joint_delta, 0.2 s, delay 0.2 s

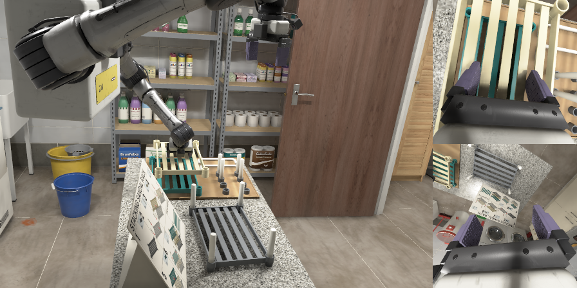R joints 119 3 -104 78 -59 84 26, 511 76 1436, 1 2 -100, 69 -72 -1, 94. L joints -12 66 -36 101 18 -85 -38, 239 581 937, -11 67 -73, 99 16 0, 84. Torso joints 745. Base. Camera 364 -1010 1567, 2 94 -34, 100 0 7

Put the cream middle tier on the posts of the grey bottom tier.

L624453503542519354434490 B500500500
